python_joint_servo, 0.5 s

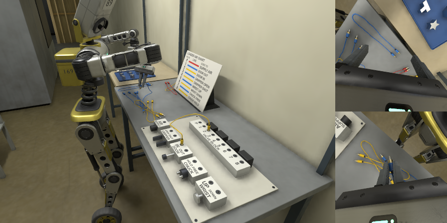R joints 99 -4 -100 91 118 -102 24, 286 21 1041, -29 -39 -87, -91 39 13, 11. L joints 108 106 -95 125 93 -103 -21, 260 440 1067, 0 0 -100, 64 77 0, 110. Torso joints 475. Base. Camera 282 -1121 1491, 12 86 -49, 99 -14 0
right.servo_j([1.728, -0.066, -1.739, 1.585, 2.054, -1.784, 0.425])
right.gripper.move(0.011)
left.servo_j([1.888, 1.855, -1.650, 2.181, 1.629, -1.806, -0.359])
left.gripper.move(0.110)
torso.move(0.475)
base.move(0.000, 0.000, 0.000)

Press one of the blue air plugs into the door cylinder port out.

right.servo_j([1.857, 0.048, -1.454, 1.601, 2.135, -1.774, 0.298])
right.gripper.move(0.000)
left.servo_j([1.886, 1.856, -1.653, 2.182, 1.626, -1.802, -0.358])
torso.move(0.476)
